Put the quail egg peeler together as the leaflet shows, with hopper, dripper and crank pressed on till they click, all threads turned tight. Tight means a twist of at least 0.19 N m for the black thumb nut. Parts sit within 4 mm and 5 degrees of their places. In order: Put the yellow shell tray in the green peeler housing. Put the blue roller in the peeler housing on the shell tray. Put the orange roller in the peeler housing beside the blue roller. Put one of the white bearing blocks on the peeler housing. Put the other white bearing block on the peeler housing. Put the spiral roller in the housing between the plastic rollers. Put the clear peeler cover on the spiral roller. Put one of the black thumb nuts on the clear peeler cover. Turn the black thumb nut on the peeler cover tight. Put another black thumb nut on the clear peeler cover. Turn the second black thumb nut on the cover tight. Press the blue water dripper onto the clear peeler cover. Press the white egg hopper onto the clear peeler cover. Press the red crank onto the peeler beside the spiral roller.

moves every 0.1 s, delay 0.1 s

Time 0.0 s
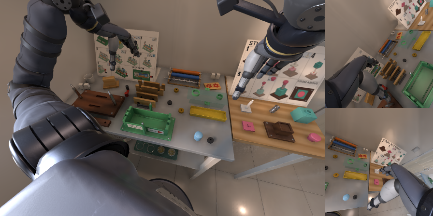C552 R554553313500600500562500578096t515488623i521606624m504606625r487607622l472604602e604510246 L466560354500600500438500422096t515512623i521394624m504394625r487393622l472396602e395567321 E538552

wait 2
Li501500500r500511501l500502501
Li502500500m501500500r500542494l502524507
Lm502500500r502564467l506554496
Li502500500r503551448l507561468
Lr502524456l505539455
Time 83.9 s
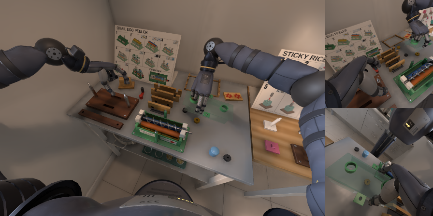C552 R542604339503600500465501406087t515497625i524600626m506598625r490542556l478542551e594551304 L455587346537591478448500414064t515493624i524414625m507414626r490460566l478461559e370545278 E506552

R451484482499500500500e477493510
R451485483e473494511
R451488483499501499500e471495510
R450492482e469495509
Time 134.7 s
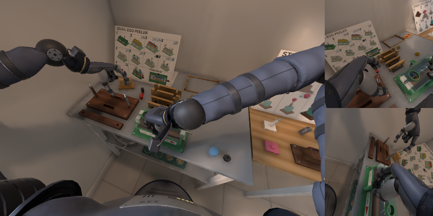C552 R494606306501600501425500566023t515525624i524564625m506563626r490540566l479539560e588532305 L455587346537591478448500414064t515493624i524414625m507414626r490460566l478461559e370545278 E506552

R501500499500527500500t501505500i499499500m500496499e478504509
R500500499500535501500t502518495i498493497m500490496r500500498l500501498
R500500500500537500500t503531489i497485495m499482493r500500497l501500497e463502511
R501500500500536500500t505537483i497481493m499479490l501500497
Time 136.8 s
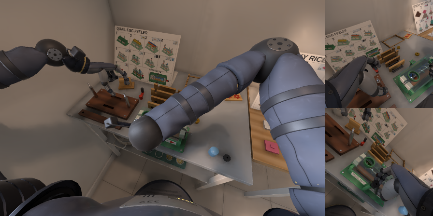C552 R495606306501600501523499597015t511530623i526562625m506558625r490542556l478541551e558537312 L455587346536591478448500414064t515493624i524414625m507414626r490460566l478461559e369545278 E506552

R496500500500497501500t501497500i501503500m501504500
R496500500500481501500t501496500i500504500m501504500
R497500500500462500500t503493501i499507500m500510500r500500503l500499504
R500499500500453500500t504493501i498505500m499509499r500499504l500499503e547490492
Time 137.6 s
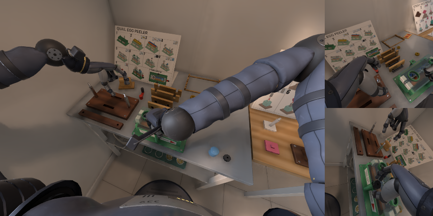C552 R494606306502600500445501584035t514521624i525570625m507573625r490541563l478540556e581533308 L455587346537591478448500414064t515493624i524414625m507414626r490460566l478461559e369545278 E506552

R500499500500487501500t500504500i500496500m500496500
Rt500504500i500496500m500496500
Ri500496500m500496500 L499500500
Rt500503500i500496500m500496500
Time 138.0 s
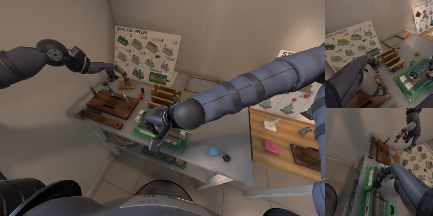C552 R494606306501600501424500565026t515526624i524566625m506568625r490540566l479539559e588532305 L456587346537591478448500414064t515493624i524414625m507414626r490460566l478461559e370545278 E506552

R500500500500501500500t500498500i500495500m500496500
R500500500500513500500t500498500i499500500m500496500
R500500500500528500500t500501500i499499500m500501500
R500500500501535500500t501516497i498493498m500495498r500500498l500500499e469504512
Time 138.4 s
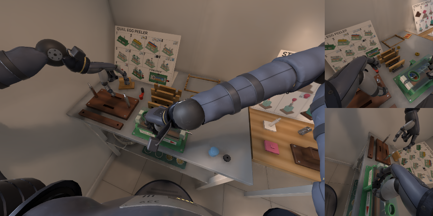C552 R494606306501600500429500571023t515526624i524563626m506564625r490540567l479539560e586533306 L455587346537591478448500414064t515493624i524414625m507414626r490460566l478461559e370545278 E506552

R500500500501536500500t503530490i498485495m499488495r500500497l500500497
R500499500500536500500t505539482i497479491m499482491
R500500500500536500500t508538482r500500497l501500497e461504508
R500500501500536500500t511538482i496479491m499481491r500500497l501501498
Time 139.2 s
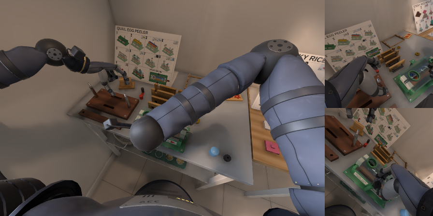C552 R494606306501600500520500598014t505532623i526559624m505563625r491540561l479540555e560538312 L455587346537590478448500414064t515493624i524414625m507414626r490460566l478461559e370545278 E506552

hold
Rt516530488i494484494m501484493
Rt506512497i497494498m501494498r501500500
R500498501t499500500i500500499m500501500r501500501l500500501
Rt499498500i501501500m499502500
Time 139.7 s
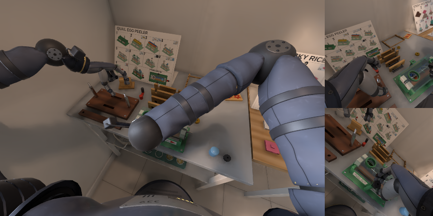C552 R494606306501600500521499598015t507531623i526561625m505562625r490540558l479540553e559538312 L455587346537591478448500414064t515493624i524414625m507414626r490460566l478461559e370545278 E506552

Rt500498500i501503500m499503500
Rt501497499i500504500m499504500
Rt505493500i499509500m500508500r500500502l500500502
Rt508493501i498507500m501505500l500500503
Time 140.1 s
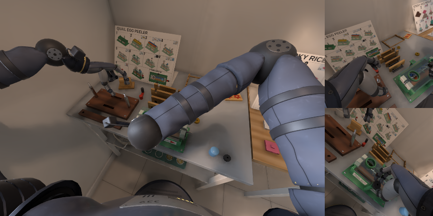C552 R494606306501600500521499598021t505528623i527563625m504566625r491540559l479540553e559538312 L455587346537591478448500414064t515493624i524414625m507414626r490460566l478461559e370545278 E506552

Rt507496501i498505500m502503500r499500505l500500503
R500500499500491500500t505499501i498502500r499501504l500500503
R501500499500471500500e525490496
R501501499500456500500r500500502l500500502
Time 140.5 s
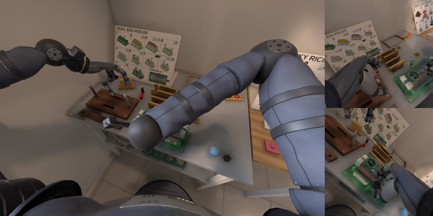C552 R494606306501600500520500598034t513522624i525570625m505571625r490539563l478540557e560538312 L455587346537591478448500414064t515493624i524414625m507414626r490460566l478461559e370545278 E506552

R502500499500451500500e552491490
R501500500499450500500r500500501
R500500500499449500500l501499501e550494484
R500500500500459501500t501505500i500496500m500496500
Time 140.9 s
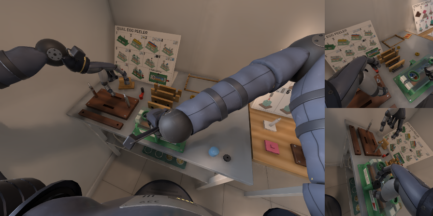C552 R494606306502600500459500591034t514522624i524571625m506571625r490540565l478540559e579534308 L455587346537591478448500414064t515493624i524414625m507414626r490460566l478461559e369545278 E506552

R500499500500478501500
R500499500i500496500m500495500
Rt500504500i500496500m500495500
Ri500496500m500496500
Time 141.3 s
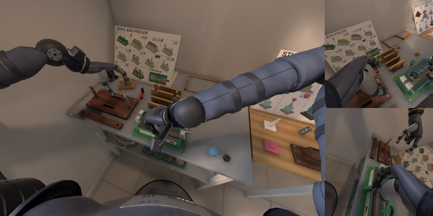C552 R494606306501600500421501562025t515527624i524567625m506567625r490540566l479539560e588532305 L455587346537591478448500414064t515493624i524414625m507414626r490460566l478461559e370545278 E506552

Rt500499500i500496500m500495500
Ri499496500m500501500
Rt501514496i499494498m500494497r500500499l500500499
Rt503531489i497487495m500486493r500500497l500500498
Rt504538484i497483493m499482492l501500497
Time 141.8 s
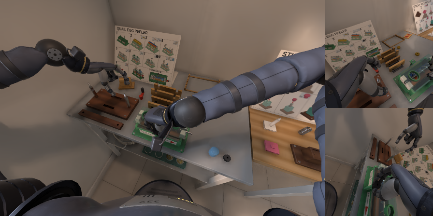C552 R494606306501600500422501562022t515527624i524563625m506564625r490540566l479539559e589533305 L455587346537591478448500414064t515493624i524414625m507414626r490460566l478461559e370545278 E506552

Rt503530489i498486495m499486494r500500497
Rr500500497l501501497
Rr500500497
Rr500500497l500500498
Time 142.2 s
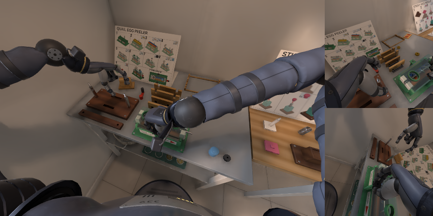C552 R494606306501600500422501562018t516530624i524563625m505563625r490540562l479539556e589533305 L455587346537591478448500414064t515493624i524414625m507414626r490460566l478461559e370545278 E506552

R500500501500501500500r500500497l500500498
R500500501500509501500
R500500500500518501500t502531487i497485494m500485493r500501498l500501498
R500500500500522500500t503534484i496483493m500483492l500501498e481502507
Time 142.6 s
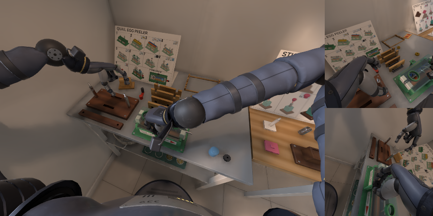C552 R494606306501600500425500566018t515530624i525563625m505563625r490540559l479540553e588533305 L455587346537591478448500414064t515493624i524414625m507414626r490460566l478461559e370545278 E506552

R500500501500523500500t504528488i497486495m500486494r499501498
R500499501501518500500t506530487i497485495m500484493r499501499l500501499
R501499501501512500500t509534484i497484494m500482492
R501500501500509500500t511538481i496483493m500480490r500502499
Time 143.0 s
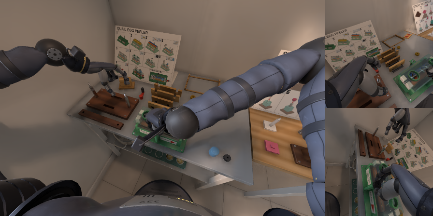C552 R494606305500600500448500586017t510530623i524561624m505564625r490541557l479541551e581535308 L455587346537591478448500414064t515493624i524414625m507414626r490460566l478461559e370545278 E506552

R501500501500508499500t512540480i496482492m499479489 L501500500
R501499501500508499500t513539480
R501500501500508500500
R501499501500508500500t514539480m504482491
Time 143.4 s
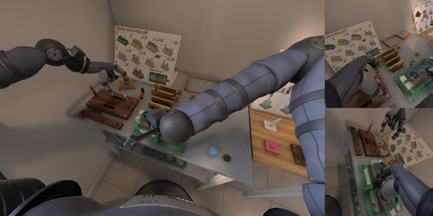C552 R494606305501600501459500591015t509531623i524561624m501561624r490543556l478541551e577535309 L455587346537591478448500414064t515493624i524414625m507414626r490460566l478461559e370545278 E506552

R501499502500508500500
R500500500500497500500t515538480i495480491
hold
hold
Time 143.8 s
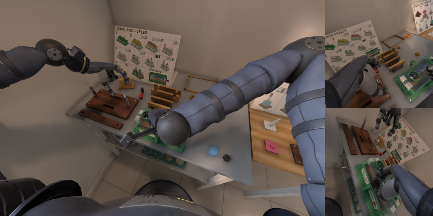C552 R494606306501600501465499594016t512531623i524563625m507561624r490543556l478541551e576536310 L455587346536591478448500414064t515493624i524414625m507414626r490460566l478461559e369545278 E506552

hold
hold
R496500497499510501500
R497500497499520501500
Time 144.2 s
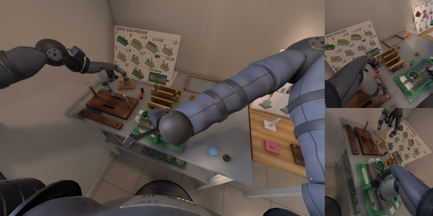C552 R494606306501600501463499593016t514531623i523564625m507561624r490543556l478541551e576535309 L455587346536591478448500414064t515493624i524414625m507414626r490460566l478461559e369545278 E506552

R497500497500524501500e474503506
R497501498500525501500
R498500498499525500500
R498500498499523500500t518538480
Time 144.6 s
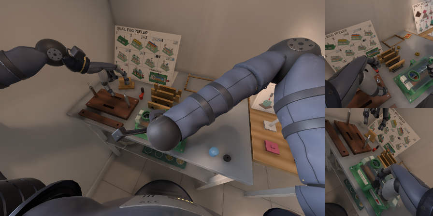C552 R494606306500600502495498600015t508532623i523563625m508562624r490543556l478541551e567537312 L455587346537591478448500414064t515493624i524414625m507414626r490460566l478461559e370545278 E506552

R497500498500514501500
R495500498500505500500
R495500498499501500500t519537480i498477490
hold
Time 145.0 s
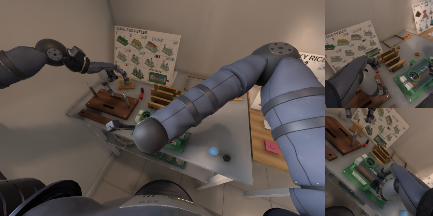C552 R495606306500600502516498599012t508534622i522563625m508559624r490543556l478541551e561540312 L455587346536591478448500414064t515493624i524414625m507414626r490460566l478461559e369545278 E506552

hold
Rt519536480i494477490
hold
Rt519537479i492476489m497488493
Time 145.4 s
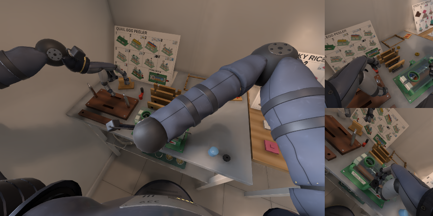C552 R495606306501600502517498598010t510534622i528562625m508557623r490543556l478541551e560540313 L455587346536591478448500414064t515493624i524414625m507414626r490460566l478461559e369545278 E506552

Rt508535482i491482493m499495498
hold
R498500501500500500500t509533482i494479491m500499500
Rt510537481i495473491m500494499
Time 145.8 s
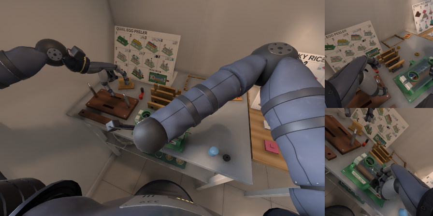C552 R495606305501600502517498598004t510537622i525565625m505547617r490543556l478541551e560540313 L455587346536591478448500414064t515493624i524414625m507414626r490460566l478461559e369545278 E506552

R497501501
Rm499493498
Rt510538479i493473489m498491496
Rt511532481i492475489m497487493
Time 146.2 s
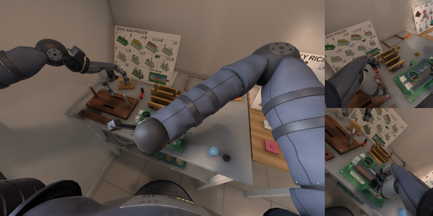C552 R496606306501600503519497598000t509544620i527561626m507550621r490543556l478541551e561539313 L455587346536591478448500414064t515493624i524414625m507414626r490460566l478461559e369545278 E506552

Rt510525485i495477490
Rt510523485m500481490
Rt509520486i495481491m498482490
Rt506505495i499491495m498492495r500499502l500500501
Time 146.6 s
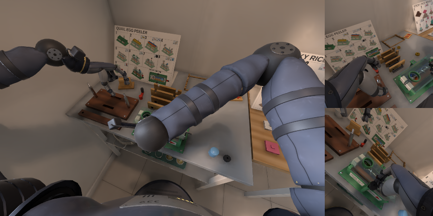C553 R496606307501600503519497598000t511552618i522555625m507557625r490543556l478541551e561539312 L455587346536591478448500414064t515493624i524414625m507414626r490460566l478461559e369545277 E506552

Rt505482503i500507499m499508500r500499503l501498505
Rt503469505i498515500m499517502r500499506
Rt504464507i500516501m499516503r500499505l501498506
Rt506461509m499510502
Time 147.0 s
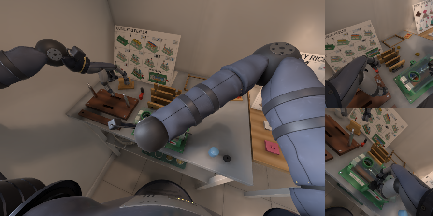C553 R496606306501600502519497598000t511550615i524561624m506564625r490541560l479540555e561539312 L455587346536591478448500414064t515493624i524414625m507414626r490460566l478461559e369545277 E506552

Rt509462508i500504501m500502500r500500502l500500503
Rt507481503r500500502
Rt500503500r500500502
R502500500t498512500m500499499r500500502
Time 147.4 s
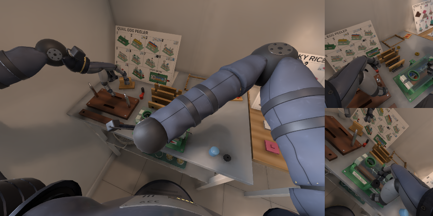C552 R495606305501600502518498598049t518509624i524572625m506573627r490541564l479539559e562540313 L455587346537590478448500414064t515493624i524414625m507414626r490460566l478461559e370545278 E506552

Rt497512500 L502499500
Rr500499501
Rt499503500i500499500
R498500501500497500500
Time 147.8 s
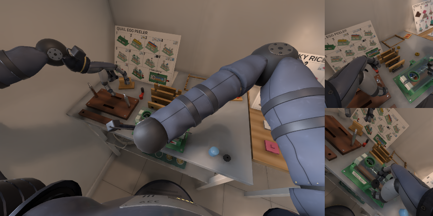C552 R495606305500600502518498598036t516521624i524572626m506572626r490541566l479539559e561540313 L456587346537591478448500414064t515493624i524414625m507414626r490460566l478461559e370545278 E506552

R493499501499490500500 L500500499
R491498501499479500500t500501500
R494499501500463500500e532491495
R498500500500450500500e549490490 L500500500
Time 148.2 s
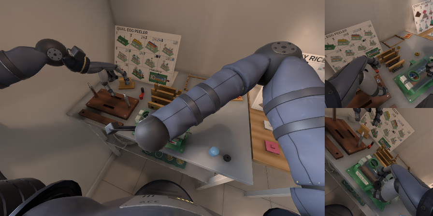C552 R493606306501600501502499600035t515522624i524571626m506572626r490540566l479539559e564539312 L455587346537591478448500414064t515493624i524414625m507414626r490460566l478461559e370545278 E506552

R501500499499444500500
R502499499500444500500t500505500i500494500m500495500e553494483
R501500499500447500500
R500500499499452500500i500494500m500494500e518470485
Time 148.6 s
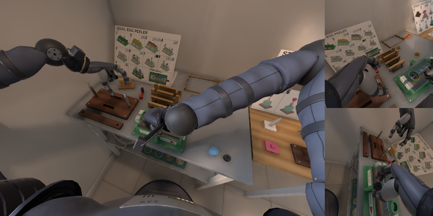C552 R492606306501600500439501579034t515522624i524571626m506572626r490540566l479539559e584535307 L455587346537591478448500414064t515493624i524414625m507414626r490460566l478461559e369545278 E506552

R499499501499469501500t499499500i500494500m500494500
R498497503500488501500i500494500m500494500
R499499502500498501500i499494500m500494500
Ri499494500m500494500
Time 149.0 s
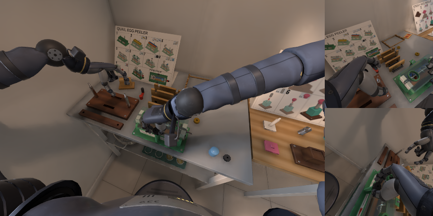C552 R492606306502600501406501534025t516522625i524562626m506563626r490540566l479539559e589527303 L455587346537591478448500414064t515493624i524414625m507414626r490460566l478461559e370545278 E506552

Ri500494500m500494500
R500500499500501500500i500493500m500497500
R500501499500514500500t500513498i499495498m500495498r500500499l500500499
R501501499500528500500t502524493i498491495m500491494r500500497l500500497
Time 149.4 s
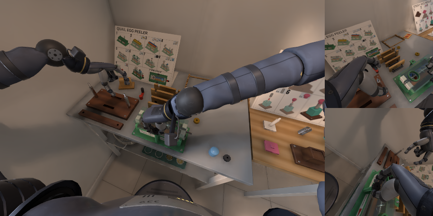C552 R492606306501600501406500534021t515521625i524556627m506558627r490540566l479539559e589527303 L455587346537591478448500414064t515493624i524414625m507414626r490460566l478461559e370545278 E506552

R501500500500536501500t504534489i497487493m499486492
R500500500500538501500t506532489m499484491r500500497l501501497
R500499501500538500500t505528491m499482491r500500497l501501498e471507512
R500500501500538500500t507528491m499481491l501501498
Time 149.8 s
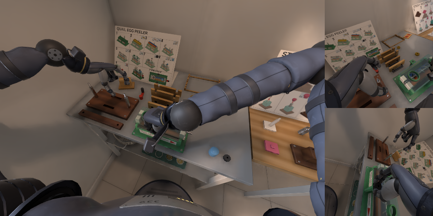C552 R492606306500600500432500573016t512526624i524553625m506561626r490540563l479539556e584534307 L455587346537591478448500414064t515493624i524414625m507414626r490460566l478461559e370545278 E506552

R501500501501538500500t510530490m497479490r500500497l500500498e461501510
R501499500501538500500t513531489i497492496m495479489l500500498
R503500500500538500500t508528490i498495498m495477488r500501497l500500498e460498505
R505501499499536500500t498521491i498492497m495480491l500501498
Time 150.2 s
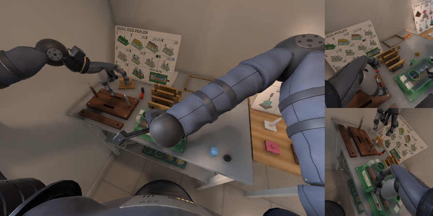C552 R492605306499600501481499598002t521537622i522547622m510560626r490540559l479540554e569535311 L456587346537590478448500414064t515493624i524414625m507414626r490460566l478461559e370545278 E506552

R506500497499524499500t497517493e476500501
Rt498516493i496487495m494481492r499501498l500501499
Rt498518492i495487495m494480491l500501499
R507501495499500499500i496486495r500501499
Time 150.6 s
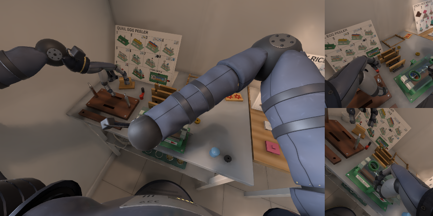C553 R492605306499600502516499599000t520541621i523550624m511558627r490541557l479541552e559535311 L456587346537590478448500414064t515493624i524414625m507414626r490460566l478461559e371545277 E506552

Rt499519492i499484494m494479490r500502499
R507502494t499520491m494479489
Rt499521491i499484493m494478490
Rm496477489
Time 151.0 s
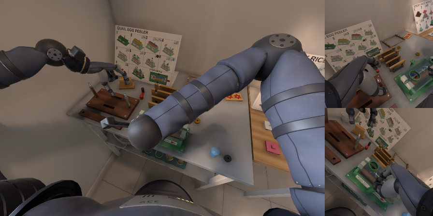C553 R491605307499600502517498599000t520541622i522549625m509558628r490543556l478542551e559535311 L456587346537590478448500414064t515493624i524414625m507414626r490460566l478461559e371545277 E506552

R502499498500500500500
Rt499521490
Rt499522490i496483492m497478488
hold
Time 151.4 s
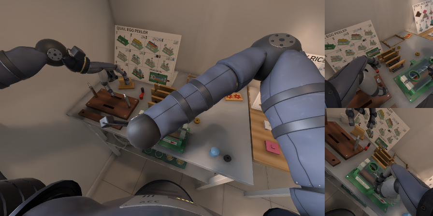C553 R491605308498600503517497599000t519542622i522550625m507555628r490543556l478542551e558535311 L455587346537590478448500414064t515493624i524414625m507414626r490460566l478461559e370545277 E506552

hold
Rt499516493i497488495m499485491r500500501l500499501
Rt498499499i500504500m500500496r500499504l500500503
Rt496482502i500520501m499514498r500497508l501498507
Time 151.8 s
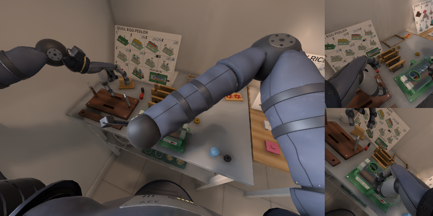C553 R491605308498600503517497598000t519542622i525549625m509554627r490543556l478542552e558535311 L455587346537590478448500414064t515493624i524414625m507414626r490460566l478461559e370545277 E506552

Rt495477503i499522501m497518499r500498505l500498504
Rt494474503i500518500m498517499l500499502
R502501499t496483501i499508499m499508500r500500502l500500502
Rt499496500m500501500
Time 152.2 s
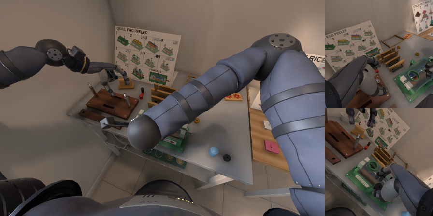C552 R491605307499600502517498599033t515523624i525570627m507571625r490540562l478540557e558535312 L455587346537591478448500414064t515493624i524414625m507414626r490460566l478461559e370545278 E506552

Rt501502500r500500502
Rt501505500r500500502
Rl501499501
hold
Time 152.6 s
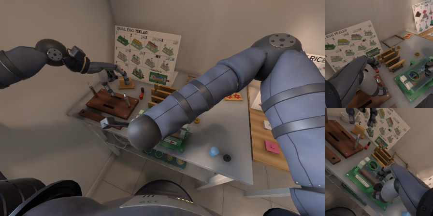C552 R491605307499600502517498599037t515520624i524573625m507572625r490540565l478540559e558535312 L455587346537591478448500414064t515493624i524414625m507414626r490460566l478461559e370545278 E506552

hold
hold
R504490498499500499500 L510501494501502501500t500494500i500506500m500506500
R508482497 L523503488502503502500t500488500i500512500m500512500
R515481500 L536506482503505503500
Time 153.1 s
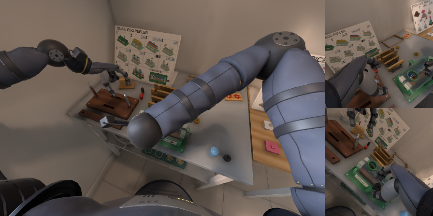C552 R492602306500600501517499599036t515521624i524573625m507572625r490540566l479539559e559534312 L458587344535591479447501415058t515490625i524417625m507417626r490460566l478461559e370545278 E506552

R522484504 L544508477504507503500t500496500i500501500m500502500
R531484508 L548508475504507503500i500502500m500502500
R538484511499501499500 L549508475504507503500t500500499i500502500m500502500e519490529
R545483513 L549508474504507504500t500493499i500506499m500506499r500500499l501500499e526488534
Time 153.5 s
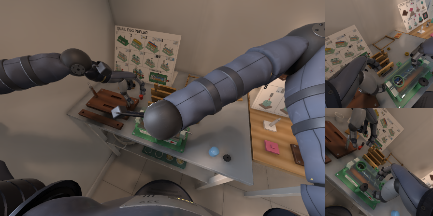C552 R503595309500600501517499599036t515521624i524573625m507572625r490540566l479539559e570530310 L477591335529594481439503421045t515484625i524424626m507424626r490460566l478461559e375544287 E506552

R549481514 L549508474504507504500t500498500i500501500m500502500r500500501l501500500e530490536
R550481513 L549508474504507503500m500499500e535493537
R550481513 L549509475504508503500r500500501l500500501e542496538
R550481514499501499500 L548508475504508503500e547498537
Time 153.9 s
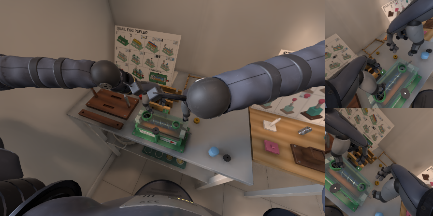C552 R523587314500600500517500598036t515521624i524573625m507572625r490540566l479539559e595527300 L497594324522596483431503428039t515481624i524426625m507426625r490460566l479461559e387539302 E506552

R550481514 L548509474504507503500e551499535
R550481514 L548509474504507503500e557498531
R548481513 L548510474504507504500
R539485510 L547510475504507504500
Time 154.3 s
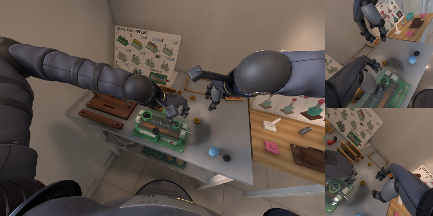C552 R545579320501600499518501598036t515521624i524573625m507572625r490540566l479539559e618528281 L518598313515598487423503437040t515481624i524426625m507425625r490460566l479461560e410538317 E506552

R527489508500501499500 L547511475504507503500
R514494505 L546513475504507503500e563505512
R504497502 L546514475504507503500e564503506
R501499500500500500500 L546514475504507503500e564505500
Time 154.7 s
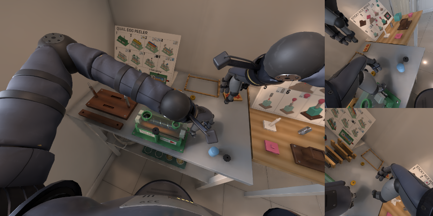C552 R555575323501600499519501598036t515521624i524573625m507572625r490540566l479539559e626531270 L538604302508599491416502445040t515481624i524426625m507425625r490460566l479461560e437540325 E506552

L547514475504507503500e560509496
L547514475504507503500e556524493
Re500500500 L545514476504507503500e549540490
L536511480504506502500e538540489
